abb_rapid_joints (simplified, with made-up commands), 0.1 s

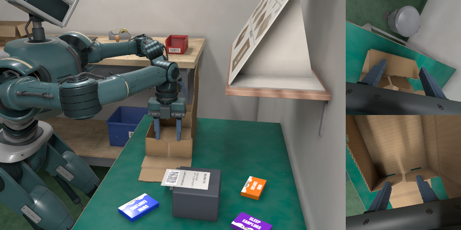R joints 100 33 -96 96 -82 87 -27, 473 -119 76, 2 1 -100, 100 0 2, 54. L joints 87 46 -79 120 70 -96 -7, 456 178 90, 38 8 -92, 90 20 39, 72. Torso joints 267. Base. Camera 630 -1094 568, -13 91 -39, 99 14 -1
T_ROB_R: MoveAbsJ [100.3,32.8,-96.4,96.3,-82.1,87.3,-27.0], v10, fine, tool0;
T_ROB_R: g_MoveTo 54.3;
T_ROB_L: MoveAbsJ [86.8,46.4,-78.8,120.3,69.6,-96.5,-7.0], v10, fine, tool0;
T_ROB_L: g_MoveTo 72.1;
Set_torso [266.7];
Set_base [0.0,0.0,0.0];

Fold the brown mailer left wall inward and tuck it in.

T_ROB_R: MoveAbsJ [98.1,32.4,-97.7,95.3,-82.9,85.8,-27.9], v150, fine, tool0;
T_ROB_R: g_MoveTo 59.7;
T_ROB_L: MoveAbsJ [88.6,42.0,-77.8,118.6,70.6,-98.8,-4.8], v200, fine, tool0;
T_ROB_L: g_MoveTo 72.4;
Set_torso [265.9];
Set_base [0.0,0.1,0.0];
